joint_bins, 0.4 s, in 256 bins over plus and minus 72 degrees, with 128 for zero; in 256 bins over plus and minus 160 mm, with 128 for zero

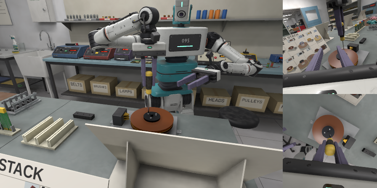R joints 101 59 -79 104 101 -108 -124, 430 -302 226, 1 1 -100, -15 -99 -1, 29. L joints 58 31 -74 116 -143 22 22, 451 -142 210, 35 -92 -16, -94 -34 -10, 52. Torso joints 385. Base. Camera 1046 -474 463, -89 20 -41, 22 97 -1

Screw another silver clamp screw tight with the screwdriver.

132 128 123 129 129 130 214 38 128 128 128 128 128 128 128 103 127 128 128 128
